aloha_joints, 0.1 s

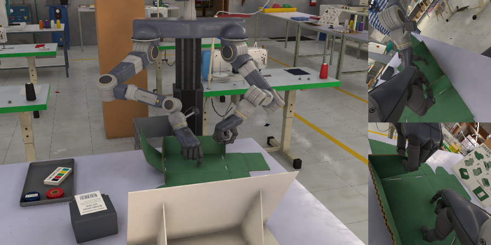R joints 29 68 -99 88 46 -49 38, 522 -11 13, 1 0 -100, 82 58 1, 41, tips 12 8 119, 16 86 121, 7 43 74, -10 40 66, -21 39 60. L joints 43 48 -62 87 74 -85 -63, 484 122 60, 11 0 -99, 0 100 0, 0, tips 19 -38 105, 19 -53 107, 7 -45 63, -10 -42 56, -22 -42 51. Torso joints 647. Base. Camera 1942 -94 732, -93 3 -36, 4 100 0
[0.743, 0.843, -1.089, 1.512, 1.298, -1.485, -1.096, 0.00, 0.019, -0.038, 0.105, 0.019, -0.053, 0.107, 0.007, -0.045, 0.063, -0.010, -0.042, 0.056, -0.022, -0.042, 0.051, 0.501, 1.194, -1.733, 1.535, 0.802, -0.851, 0.658, 0.43, 0.012, 0.008, 0.119, 0.016, 0.086, 0.121, 0.007, 0.043, 0.074, -0.010, 0.040, 0.066, -0.021, 0.039, 0.060, 0.647, 0.000, 0.000, 0.000]

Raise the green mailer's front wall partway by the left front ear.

[0.693, 0.880, -1.092, 1.397, 1.333, -1.463, -1.131, 0.00, 0.020, -0.053, 0.097, 0.022, -0.040, 0.098, 0.007, -0.044, 0.063, -0.010, -0.043, 0.056, -0.021, -0.042, 0.052, 0.504, 1.173, -1.751, 1.517, 0.794, -0.829, 0.649, 0.42, 0.014, 0.007, 0.119, 0.016, 0.083, 0.122, 0.007, 0.043, 0.074, -0.010, 0.040, 0.066, -0.021, 0.039, 0.060, 0.646, 0.000, 0.000, 0.000]
